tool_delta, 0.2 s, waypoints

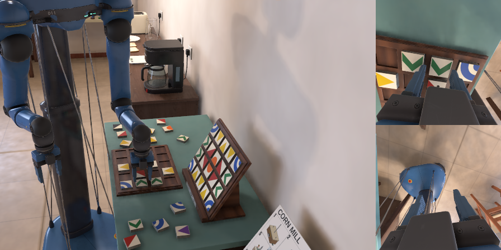R -516 928 1216, 0 100 0, -74 0 -67, 66. L -160 1008 1326, -1 100 0, -97 -1 -24, 55. Base. Camera 1059, 2 49 87, 100 -4 0

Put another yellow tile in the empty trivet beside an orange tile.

R500500500 L483474485500500496511 B500500500
